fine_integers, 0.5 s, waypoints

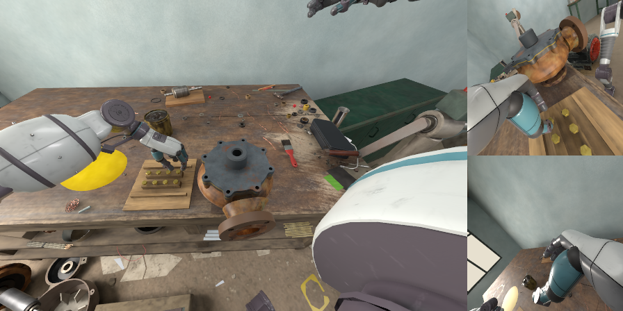R 547 -679 507, 31 87 -38, 94 -34 -2, 84, tips 21 6 153, 30 110 155, 6 110 155. L 635 -107 75, -3 -3 -100, 60 80 -4, 12, tips 21 -35 153, 23 -81 155, 9 -54 93. Base. Head -38 48. Camera 202 -49 558, 52 -42 -74, -62 -78 0
54670,-67910,50701,-17921,-12379,-11829,8387,2103,576,15318,3018,10988,15496,567,11019,15475,63462,-10700,7473,-9851,-29622,538,1189,2114,-3519,15345,2324,-8070,15497,858,-5427,9257,0,0,0,-6696,8372

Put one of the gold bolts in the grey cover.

54664,-67915,50706,-17919,-12380,-11830,8354,2063,573,15315,3024,11008,15495,547,11087,15476,63914,-10697,4947,-9848,-29628,531,1217,2108,-3537,15378,2307,-8111,15503,862,-5426,9295,13,-2,-1,-6696,8372
